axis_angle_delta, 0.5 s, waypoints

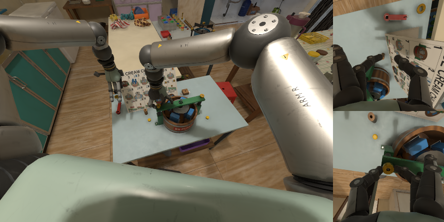R 503 113 222, 1 -1 -100, 65 -76 2, 21, tips 0 -21 144, 23 85 142, 0 18 146, -23 78 145. L 578 368 241, -1 -1 -100, 98 18 -1, 26, tips 0 23 145, 23 -101 131, 0 -21 146, -23 -101 131. Base. Camera 126 13 736, 55 8 -83, 14 -99 0

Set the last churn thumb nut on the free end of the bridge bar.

right position: 0.0 0.0 0.1; gripper: 3.2; thumb: 0.0 -0.7 0.0; index: 0.0 0.5 -0.3; middle: 0.0 0.7 0.0; ring: 0.0 0.8 -0.4
left position: -0.4 -1.3 0.0; rotation: 0.05 0.03 1.00 3.3; gripper: 5.0; thumb: 0.0 1.2 0.0; index: 0.0 -0.2 -0.2; middle: 0.0 -1.2 0.0; ring: 0.0 -0.2 -0.2
base: 0.0 0.0 0.0
